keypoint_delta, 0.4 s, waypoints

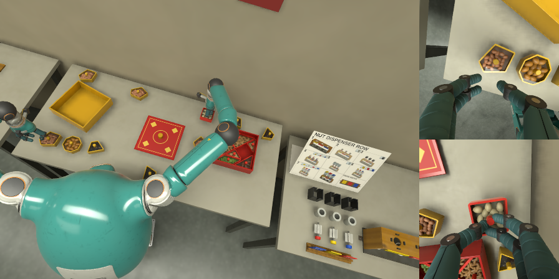R 156 1129 701, 0 100 0, 34 0 94, 0, tips 0 -9 144, 12 14 147, -12 0 142. L -643 1102 483, 0 100 1, 100 0 2, 26, tips 0 22 146, 12 -21 146, -12 -20 146. Base. Camera 1208, 13 89 43, 99 -14 0

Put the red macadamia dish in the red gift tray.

R560465441496499500503499497t500508497i500487495m500501501 L500500500505501500496501500t500501500i500500500m500500500 B500500500
